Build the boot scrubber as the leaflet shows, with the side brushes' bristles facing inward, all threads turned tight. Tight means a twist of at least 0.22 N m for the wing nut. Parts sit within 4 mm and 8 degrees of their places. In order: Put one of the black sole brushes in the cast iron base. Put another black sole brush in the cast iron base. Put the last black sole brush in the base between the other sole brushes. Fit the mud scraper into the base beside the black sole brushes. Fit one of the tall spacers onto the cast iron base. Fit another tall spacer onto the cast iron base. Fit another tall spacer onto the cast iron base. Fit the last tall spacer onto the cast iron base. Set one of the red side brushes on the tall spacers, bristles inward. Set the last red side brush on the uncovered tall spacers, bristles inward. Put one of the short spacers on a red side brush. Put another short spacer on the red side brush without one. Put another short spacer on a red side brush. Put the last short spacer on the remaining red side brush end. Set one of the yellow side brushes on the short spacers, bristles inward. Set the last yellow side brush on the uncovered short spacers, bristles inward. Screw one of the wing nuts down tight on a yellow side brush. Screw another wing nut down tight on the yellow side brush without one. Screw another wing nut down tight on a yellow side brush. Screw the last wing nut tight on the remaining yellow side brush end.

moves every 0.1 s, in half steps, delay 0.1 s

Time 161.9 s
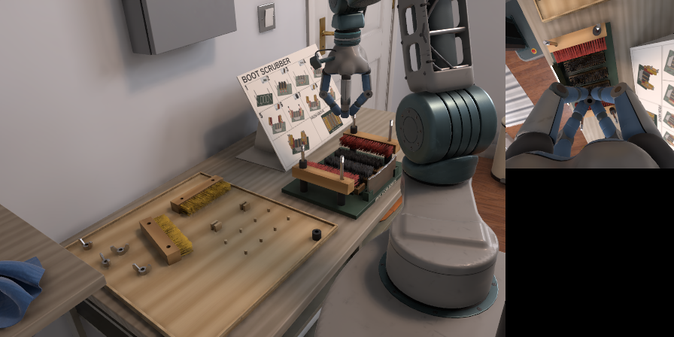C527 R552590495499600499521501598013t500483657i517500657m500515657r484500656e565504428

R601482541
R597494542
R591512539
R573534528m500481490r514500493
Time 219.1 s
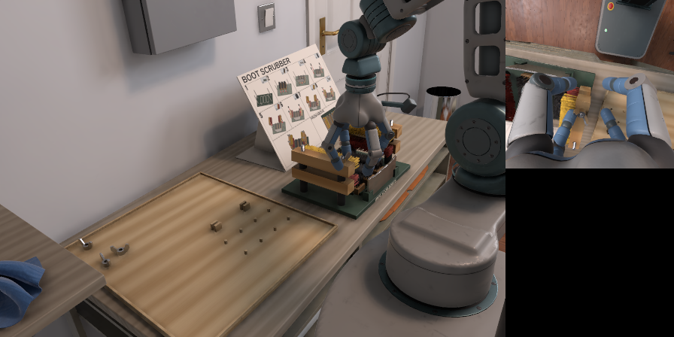C527 R548604454500600500403500475068t500457657i543500658m500543657r451500659e580499401

R470500478r506500499
R453502496r508500499
R447500515r507500499
R450500531r504500500e472512535
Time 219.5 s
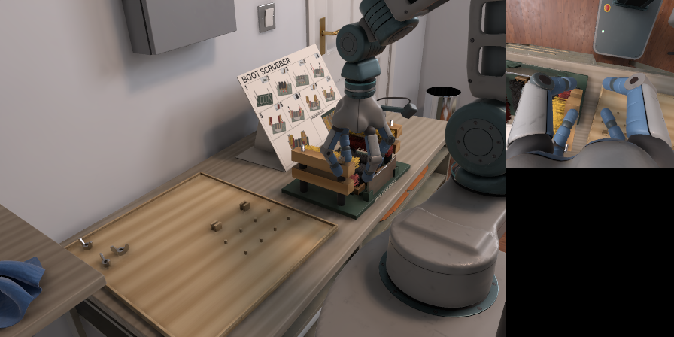C527 R547605448500600500403501476068t500457657i543500658m500543657r453500658e580499399

R466500541r499500500
R494502538r495500501
R521502530r493500501
R530502516r492500502
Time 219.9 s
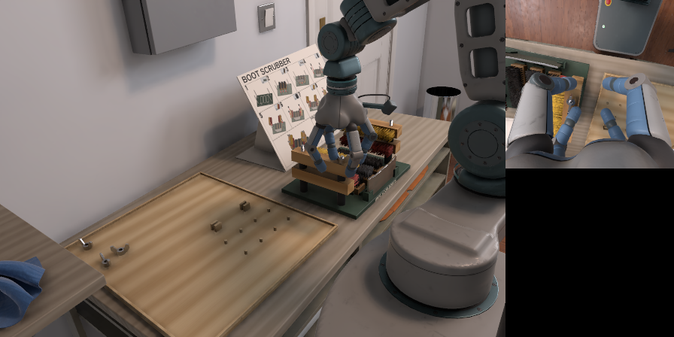C527 R539604453501600500403501475068t500457657i543500658m500543657r463500656e575501406

R521500505r492500502
hold
Rr496500500
Rr498500500
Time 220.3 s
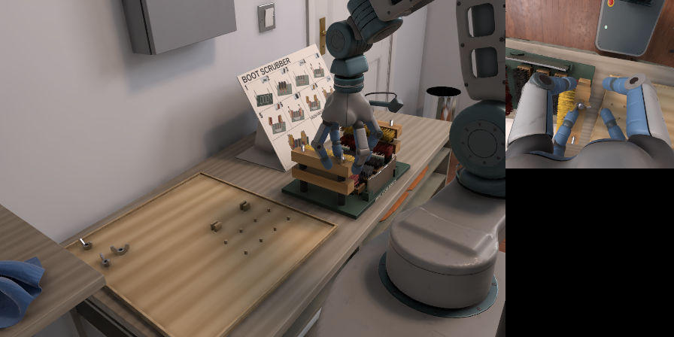C527 R543605457500600500403500475068t500457657i543500658m500543657r455500658e576501406

R500500500500498500500t500504500i495500500m500496500r505500500
R498500507500490500500t500511500i488500500m500489500r513500500
R496500514500480500500t500511500i488500500m500489500r513500499
R495500518500474500500t500511500i488500500m500489500r514500499
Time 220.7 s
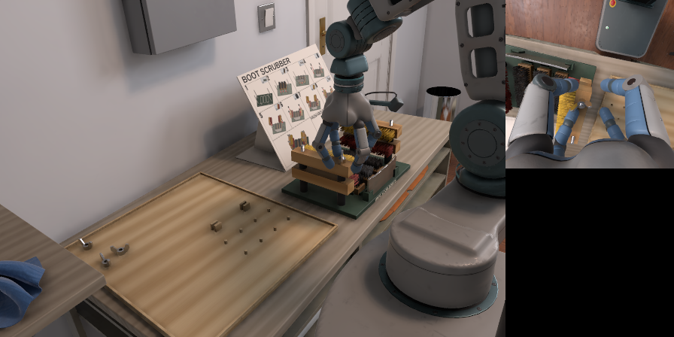C527 R543605458500600500405500470055t500463657i536500658m500538657r460500658e576501406

R495500518500472500500t500511500i488500500m500488500r500500499
R495500518501474501500t500511500i488500500m500489500
R495500518501476501500t500511500i489500500m500488500
R497500511t500505500i494500500m500495500
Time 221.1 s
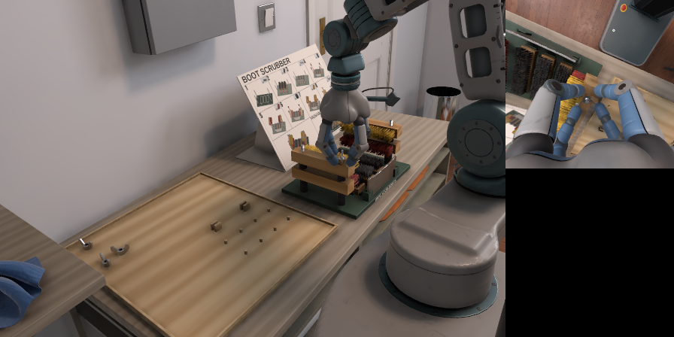C527 R542605461500600500412500452029t500477657i523500658m500524657r464500657e575502409

R498500504500504500500t500504500i496500500m500495500
R500500500500542500500t500503499i495500498m500496498r506500499
R500500500500582500500t500511495i482500491m500483492r520500494
R499500501500602500500t500501500i500500499m500499500r508500500
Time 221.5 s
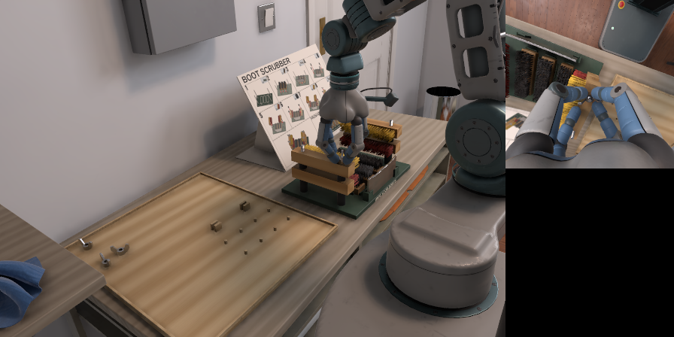C527 R542605462500600500406500467016t500483657i517500657m500518657r465500657e574502410

R499500501500606500500i501500500m500504502r509500501
R499500501500608500500t500494503i503500501r505500503
R499500501500608500500r509500502
R499500501500608500500t500506498i490500496m500490496r507500497
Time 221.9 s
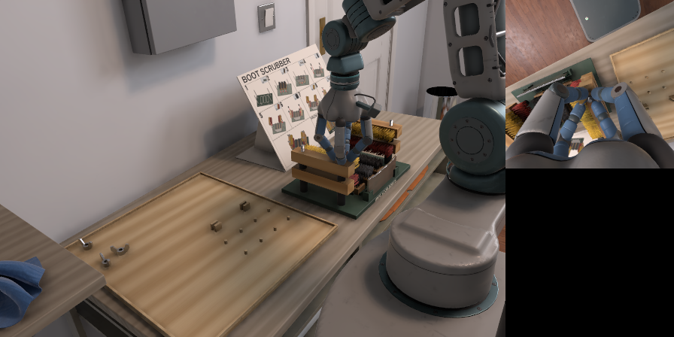C527 R542605462500600500410500543017t500483657i517500657m500518657r477500657e574501410

R499500501500608500500t500515493i479500489m500479489r516500490e500502503
R499500501500606500500t500500501i501500501m500500501r501500500
R501500501500606500500t500495502r501500502
R500500500499608501500t500491504i504500501m500507504r499500504
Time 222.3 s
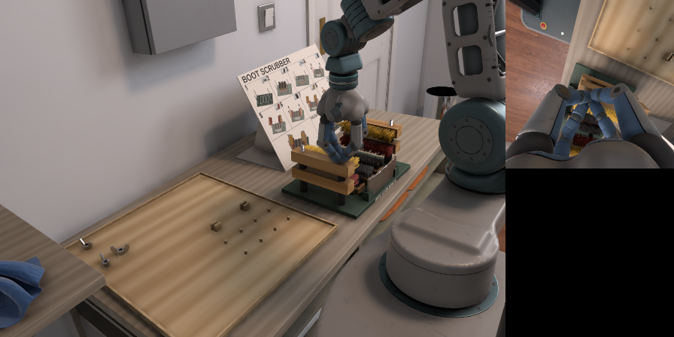C527 R541605462500600501457500590003t500490654i514500657m500512655r484500654e573501410

R500502500500608500500t500492503
R500502500500606500500t500497501m500502501
R500502500500606500500t500500499m500500499
R500500500500608500500t500502499m500499499e503502500
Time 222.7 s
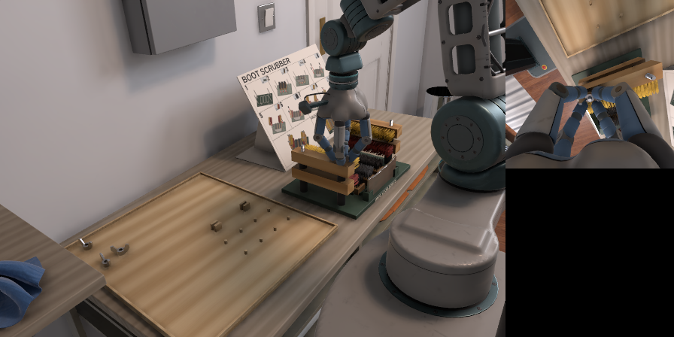C527 R541605462500600500533500594019t500481658i518500658m500518658r482500658e572501410

R500500500500608500500
R500500500500608500500r502500500
R499502501500608500500
R500502500500608500500i498500500r502500499
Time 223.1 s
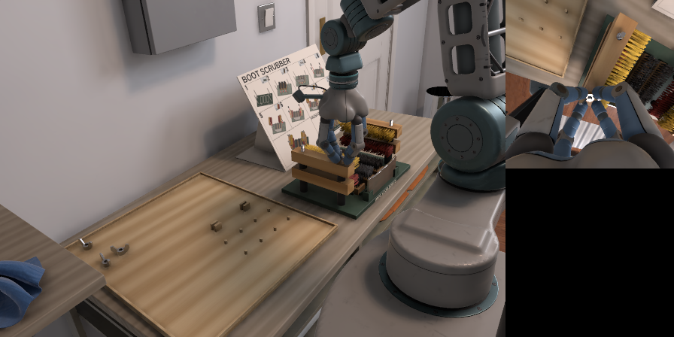C527 R541605462500600499594500535016t500483657i519500658m500518657r481500659e572501411

R500502500500604500500r503500498
R500502500500570500500i497500499
R500502500500530500500r504500498
Ri496500499
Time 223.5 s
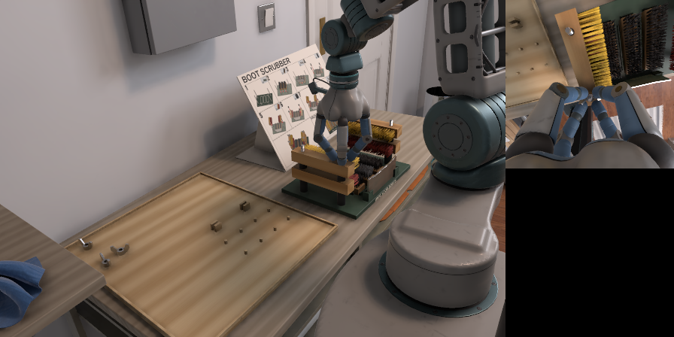C527 R541605462500600500597500477016t500483657i519500658m500518657r481500659e572500410

Rr505500498
Ri495500498
R500500500500514500500r505500497
R500502500500536500500i495500498r506500497
R500502500500544500500
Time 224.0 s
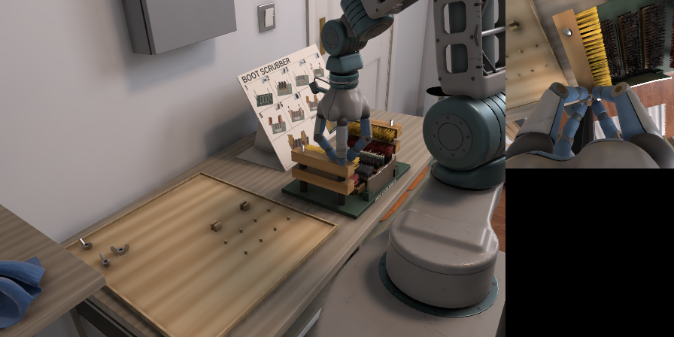C527 R541605462500600500597500474016t500483657i519500658m500518657r481500659e571500410

R500500500500528500500i494500498
Rr507500497
hold
Ri493500497r508500496
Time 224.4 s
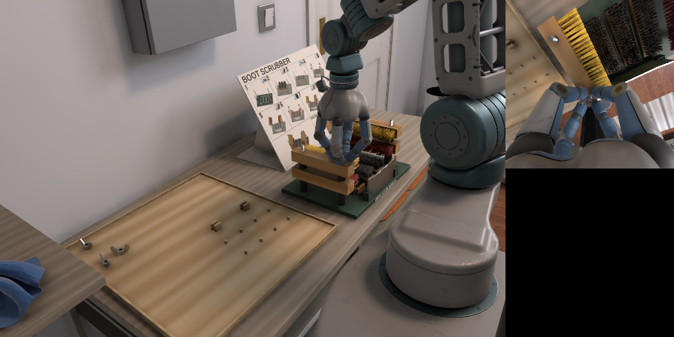C527 R541605462500600500590500457016t500483657i519500658m500518657r481500658e571500410

Rt500495500i498500497m500505500r503500496
R500500500500494500500i499500497r502500496
R500498500500482500500
R500486500500484500500i500500498
R500472500i500500499r501500499
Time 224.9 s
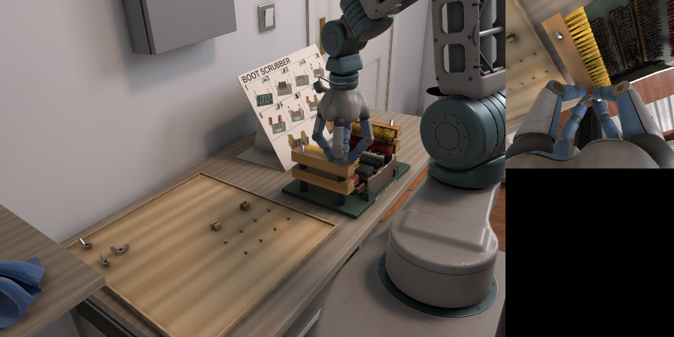C527 R541605462500600500594500465025t500478657i520500656m500522657r480500656e571500410

R500468500i500500499
R500474500i501500500r499500500
R500486500i502500502r497500502
R500494500i502500502
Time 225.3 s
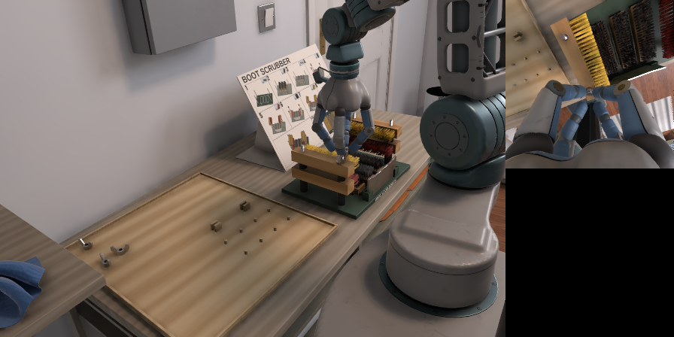C527 R542599462500600500594500466026t500478657i520500655m500522658r481500655e573499407

hold
Rr499500501
hold
R496496498500498500500t500489500i511500500m500511500r489500500
R486486496500494500500t500488500i513500500m500512500r488500500
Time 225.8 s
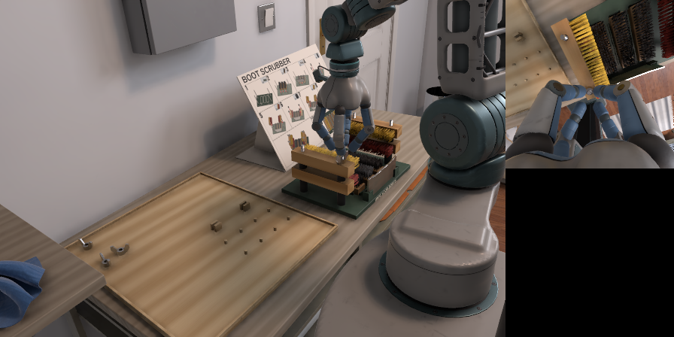C527 R541598462500600500594500466026t500477657i522500657m500523658r478500657e573499407

R469484493500486500500i511500500
R446496487500474500500
R427506484500466500500
R417510482500464500500e469506522
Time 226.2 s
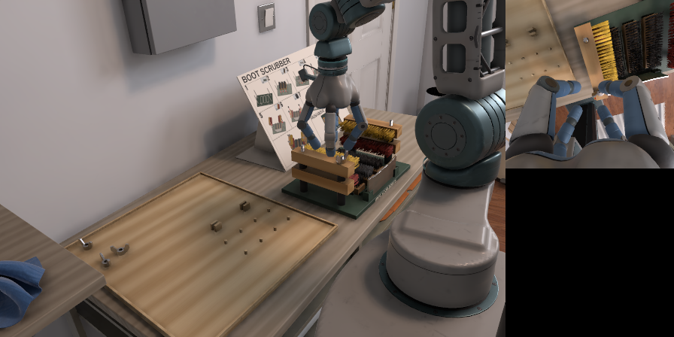C527 R533597460500600500598500479049t500466657i534500657m500534658r466500657e571499407

R416512481500462500500
R420512480499462501500
R416512481499462501500
R416512481500462500500
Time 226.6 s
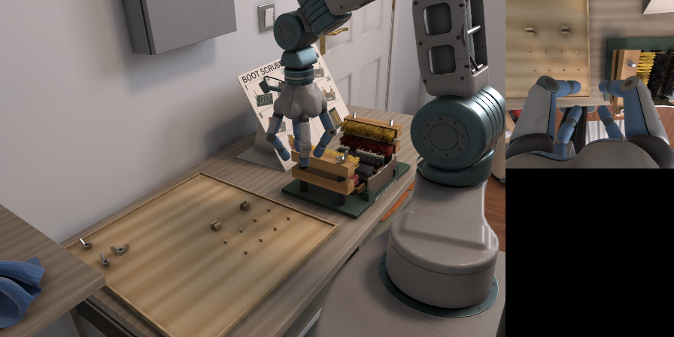C527 R516599456500600499600500507050t500466657i534500658m500534658r466500657e563500412

R416512481501462501500
R416512481501462501500
R416510481500460500500
R416510481500460500500
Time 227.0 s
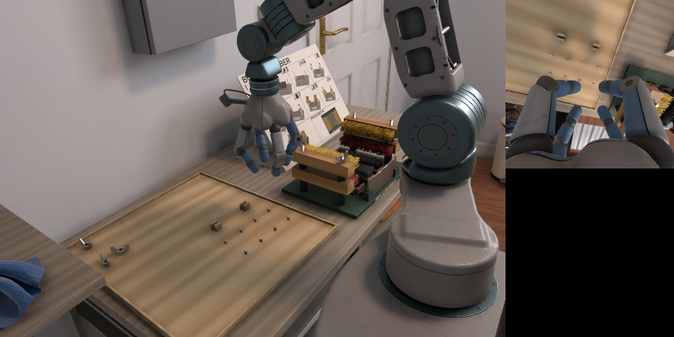C527 R498602452500600500594500534050t500466657i534500658m500534658r466500657e551502416

R416512481499462501500
R419512481500462503500
R419512481501462501500
R418512480500462500500
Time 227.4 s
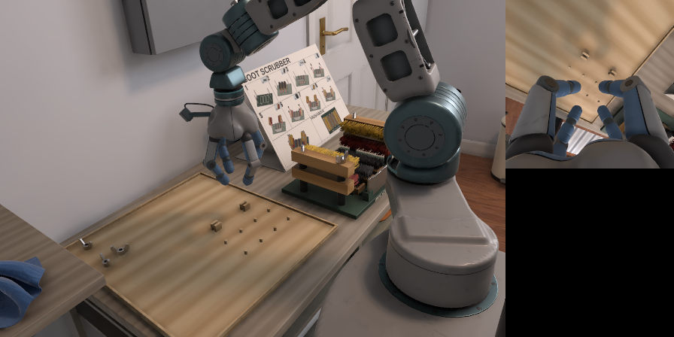C527 R480604448500600500580500560050t500466657i534500658m500534658r466500657e538505418

R416512481500462500500
R416512481501462501500
R416510481501462501500
R418510480500462500500e436530501
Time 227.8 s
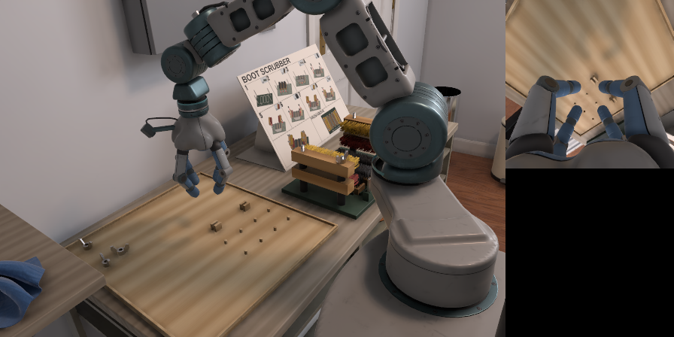C527 R463607444501600500560500580050t500466657i534500658m500534658r466500657e524509419

R419512481500462500500e436534501
R416512481500462503500
R416512481500462503500
R416512481501462501500
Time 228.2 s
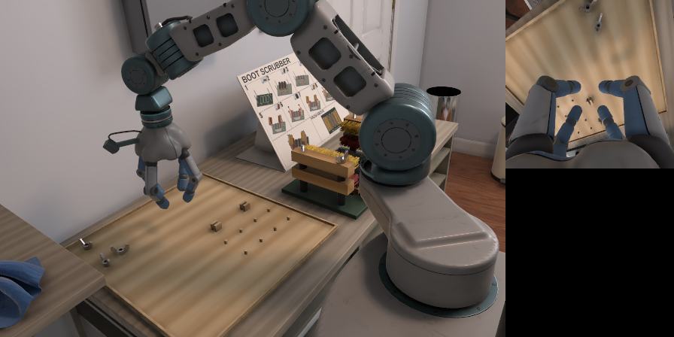C527 R445609440501600499536500593050t500466657i534500658m500534658r466500657e509515419

R418512480501462501500
R416512481501462501500
R417518482500464500500
R420528483500464500500
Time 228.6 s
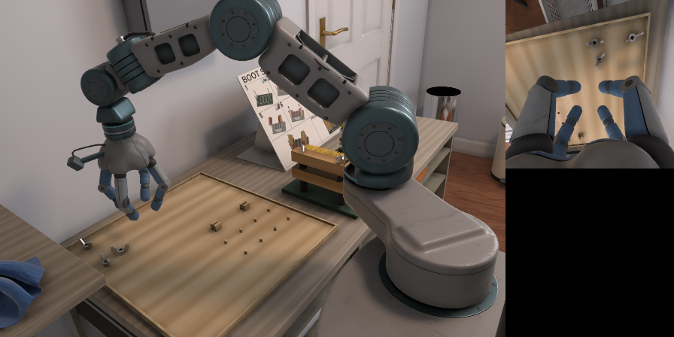C527 R427612436501600500508500600050t500466657i534500658m500534658r466500657e495523418

R433544485500468503500
R455558489500480503500
R478558496501490501500
R492546500
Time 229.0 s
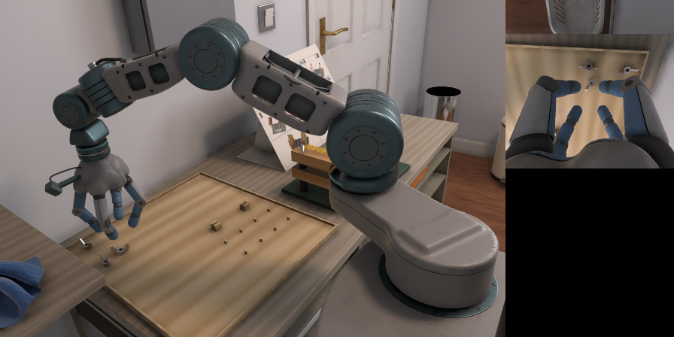C527 R415622433501600499489501599050t500466657i534500658m500534658r466500657e481533416

R499528499
R501512499
hold
R501500501
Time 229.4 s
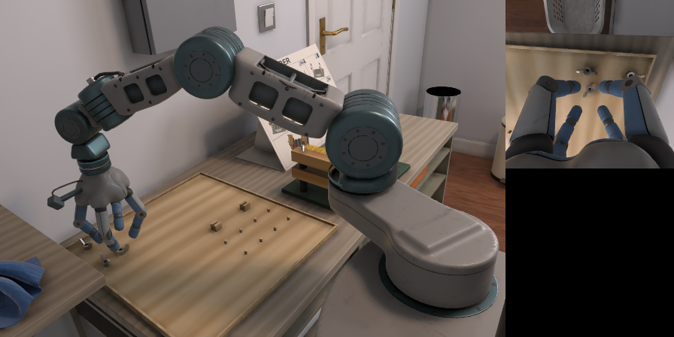C527 R414627433501600500488500599050t500466657i534500658m500534658r466500657e479536416

hold
hold
hold
R499516499e501514501
R499532499
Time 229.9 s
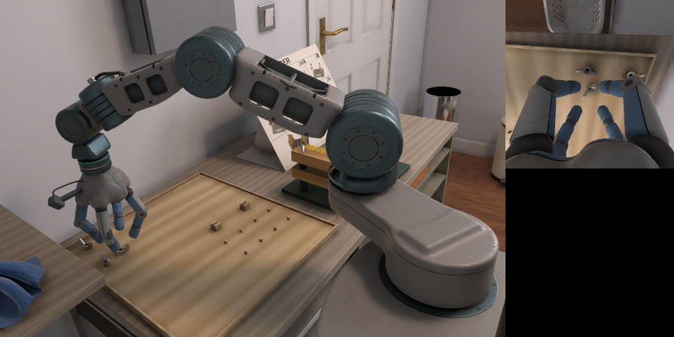C527 R415627433501600500488500599050t500466657i534500658m500534658r466500657e479536416

R499538499499500501500
R497530500
R500516500
R500506500
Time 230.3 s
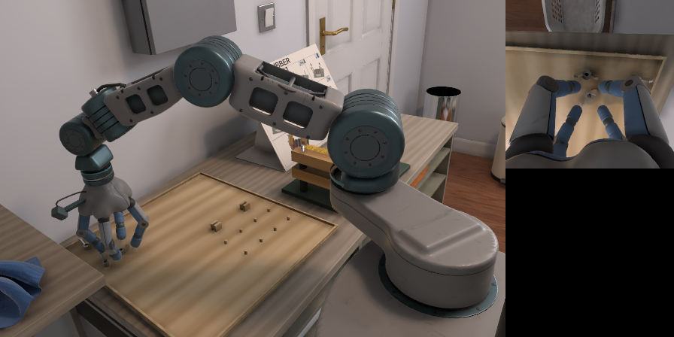C527 R414633433500600500488501599050t500466657i534500658m500534658r466500657e478540417

hold
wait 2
Rt500505500i495500500m500495500r505500500
hold
Rt500505500i495500500m500495500
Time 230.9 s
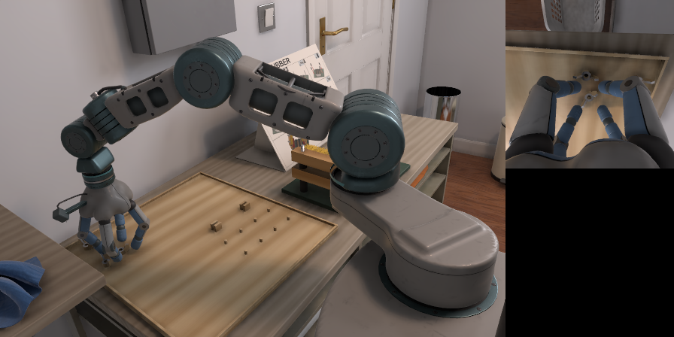C527 R414634433500600499488501599046t500468657i533500658m500532658r468500657e478540417

Rt500502500i498500500m500498500
Rt500503499i495500498m500495498r505500498
Rt500502500i497500500m500497500r503500500
Rt500503499i496500499m500496499r504500499
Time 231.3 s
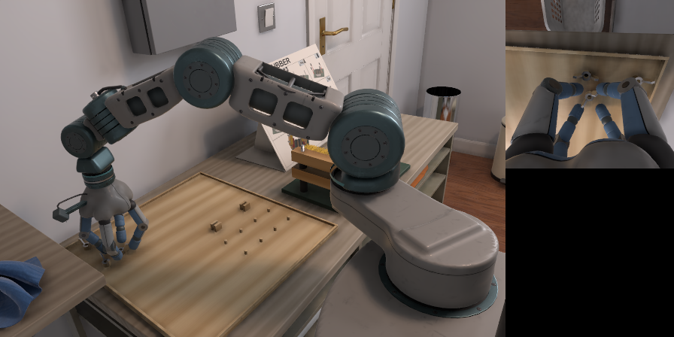C527 R414634433500600499488501599037t500472657i529500657m500528657r472500657e478540417

Rt500503499i494500498m500496498r505500498
Rt500503499i493500498m500495498r506500498
Rr506500498
R500488500
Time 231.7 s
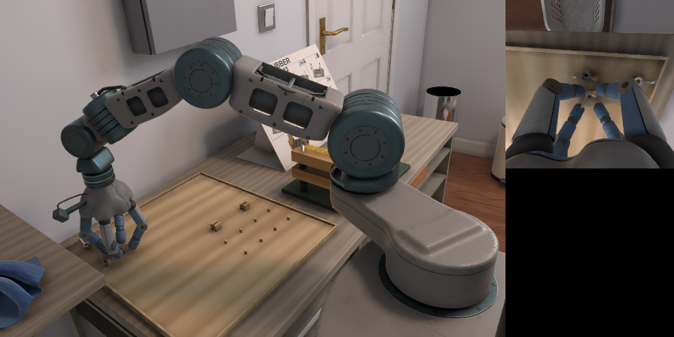C527 R414634433500600499488501599030t500475656i528500657m500524655r472500657e478540417

R501470501
R512448505500498500500
R530428513500494500500
R557426525500488500500t500497501i499500500m500505502r501500500
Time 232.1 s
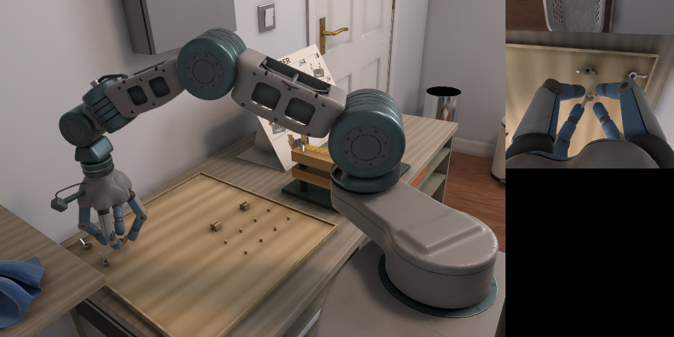C527 R416627433500600500487500599027t500476656i527500657m500522655r472500657e480536417

R580444536500482500500
R595464544501480499500t500498501r502500500
R602474546500480497500m500502501r503500500e588462521
R604476544499480499500m500501501
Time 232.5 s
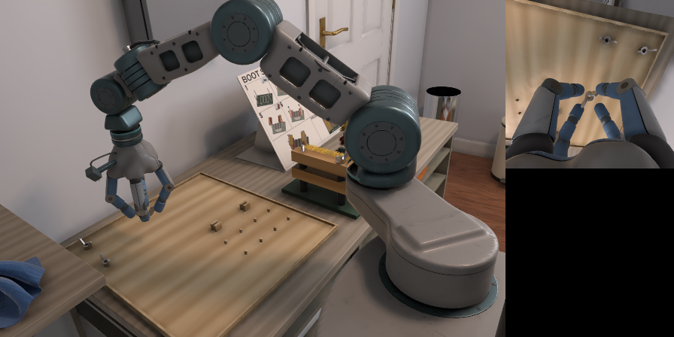C527 R430616440499600500476499597033t500474657i528500658m500526657r471500658e495525420

R605476546499478499500i497500500r504500500
R603478547499478499500i497500499
R602478546499478499500r504500499
R602478546499480499500i496500498
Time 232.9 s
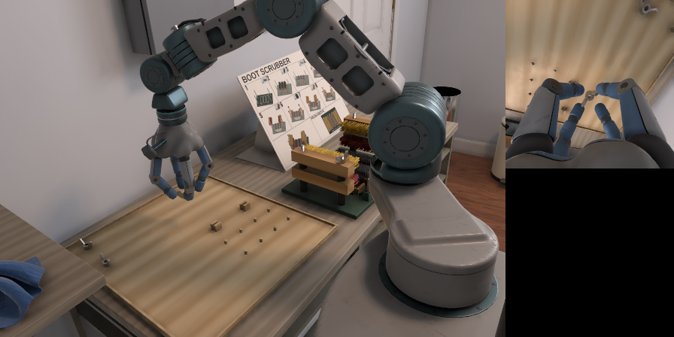C527 R455611451499600500459500591034t500474657i528500658m500527658r472500659e513517423

R602478546500480497500r504500498
R602478546500478497500
R602478546500478500500i496500499
R603478547500480500500i495500498r505500498
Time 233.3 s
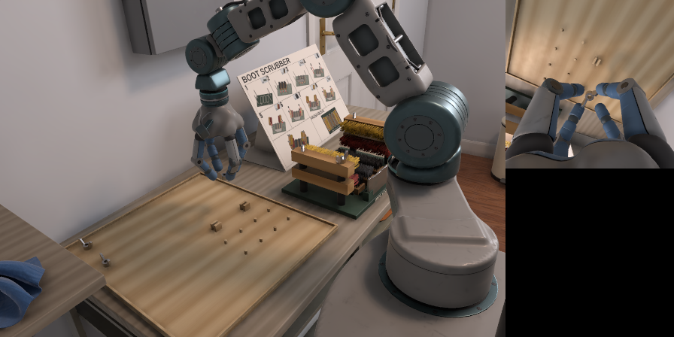C527 R476606461500600500445500584034t500474657i528500658m500527658r472500658e530511425

R602478546500480497500
R602476546500478497500
R602478546499478499500i494500498r505500498e567494500
R605478546500480500500
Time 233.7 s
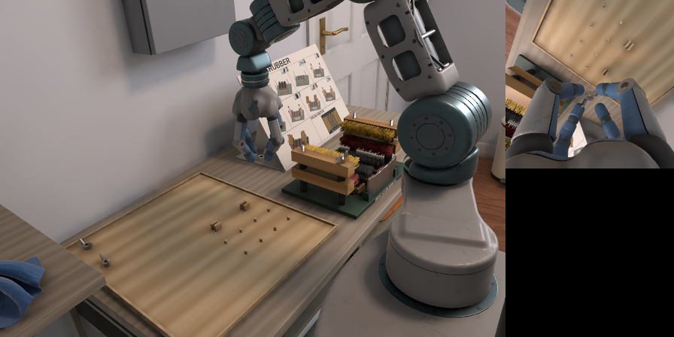C527 R498601470500600500433500574034t500474657i528500658m500527658r473500658e544507425

R604478544500480500500
R599478545501480499500
R602478546500478497500i494500498r506500497
R602478546499478499500
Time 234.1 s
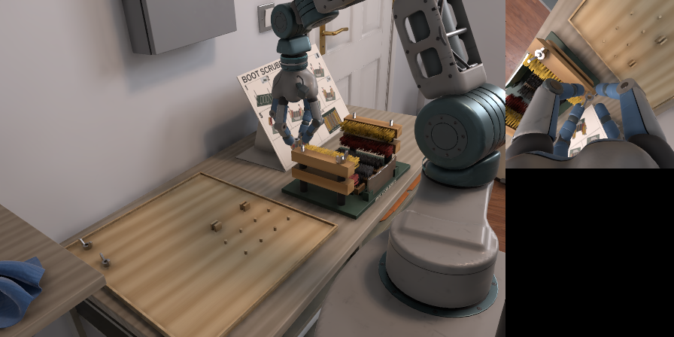C527 R520597480500600500422499563034t500474657i528500658m500527658r472500658e557506425

R602476546500480500500i493500498
R602478546501480499500
R602478546501478499500
R602478546500478500500
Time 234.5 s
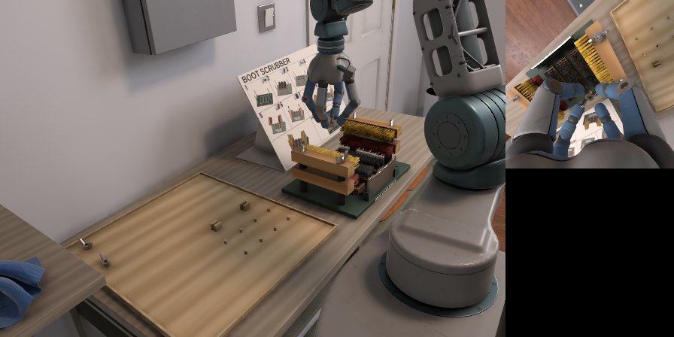C527 R542592490500600500413500550034t500474657i528500658m500527658r473500657e567506425

R602478546499478499500r507500498e539514516
R602478546500480497500i493500497e537518521
R601478544501480499500i492500497
R601488544501480499500
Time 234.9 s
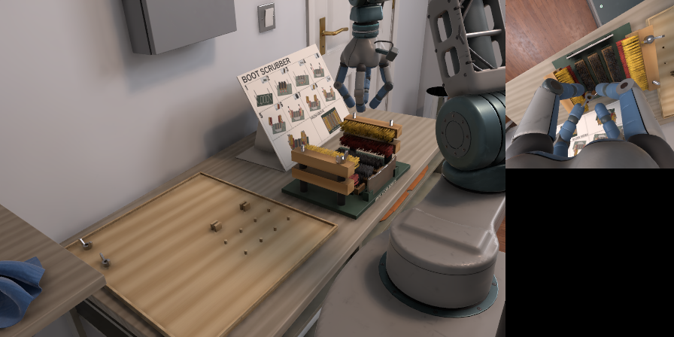C527 R564587500500600500407500536034t500474657i527500658m500527658r472500658e575508429

R598504544501480499500
R577528536500484500500
R548552521500490500500r508500497
R521558511
